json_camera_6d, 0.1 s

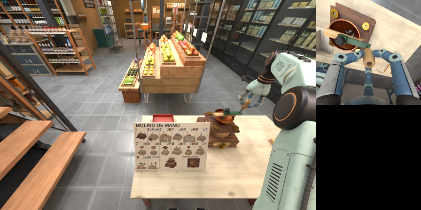R 519 -10 618, 3 70 71, 99 10 -14, 22, tips 0 -18 145, 16 10 145, -18 10 146. Base. Head 0 41. Camera 717, 0 -75 -66
{"arm": {"position": [0.519, -0.010, 0.618], "rotation": [0.170, -0.703, 0.691, 0.985, 0.101, -0.140], "gripper": 0.022, "thumb": [0.000, -0.018, 0.145], "index": [0.016, 0.010, 0.145], "middle": [-0.018, 0.010, 0.146]}, "base": [0.000, 0.000, 0.000], "head": [-0.001, 0.722]}

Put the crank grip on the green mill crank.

{"arm": {"position": [0.519, -0.008, 0.620], "rotation": [0.170, -0.703, 0.691, 0.985, 0.101, -0.140], "gripper": 0.007, "thumb": [0.000, 0.007, 0.130], "index": [-0.015, -0.009, 0.121], "middle": [0.015, -0.009, 0.121]}, "base": [0.000, 0.000, 0.000], "head": [-0.002, 0.722]}
